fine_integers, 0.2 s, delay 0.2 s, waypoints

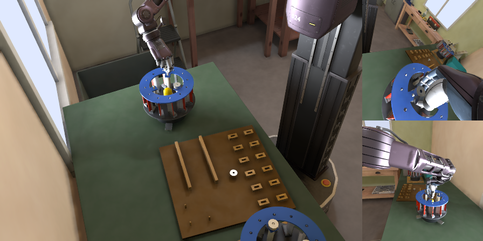R 461 -327 1049, 0 0 -100, 9 100 0, 17, tips 12 23 104, 20 53 106, 5 53 106, -9 36 47, -18 35 42. Base. Camera 1038 526 1853, -40 -56 -73, -75 65 -9
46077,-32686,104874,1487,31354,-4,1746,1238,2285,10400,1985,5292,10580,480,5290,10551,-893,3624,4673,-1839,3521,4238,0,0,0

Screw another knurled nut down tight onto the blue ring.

46314,-32516,104419,1481,31350,1,271,1369,3570,10022,1965,4683,10327,468,4551,10217,-865,3600,4691,-1776,3442,4309,-2,-9,0
